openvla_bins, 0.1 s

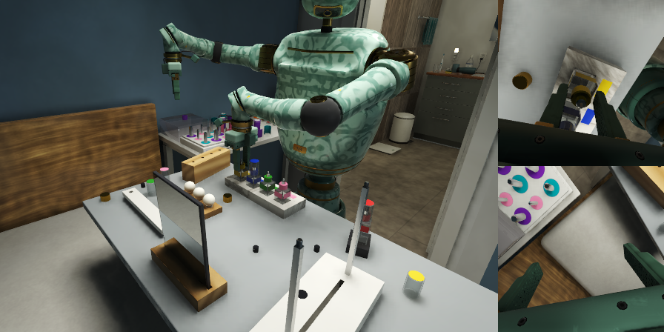R -290 -288 1173, -1 91 41, 28 40 -87, 110. L -25 -5 978, -2 91 40, 63 -30 71, 36. Base. Camera 1275, 2 -91 -41

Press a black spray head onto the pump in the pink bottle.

128 128 128 128 128 128 255 129 120 124 128 128 128 82 128 128 128
